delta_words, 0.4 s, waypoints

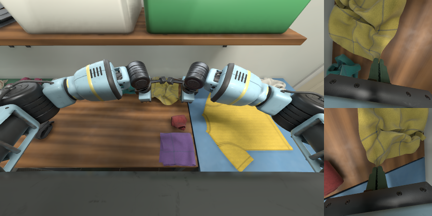R 106 438 381, -7 94 33, 4 -33 94, 2. L -68 436 383, 7 94 33, 4 33 -94, 2. Base. Head 0 54. Camera 1272, 0 81 58, 100 0 0

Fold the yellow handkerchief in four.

R up 40 near 30 tipaway 13 cw 1 tipleft 1 close 1 L up 40 near 30 tipaway 13 ccw 1 tipright 1 close 2 B500501500
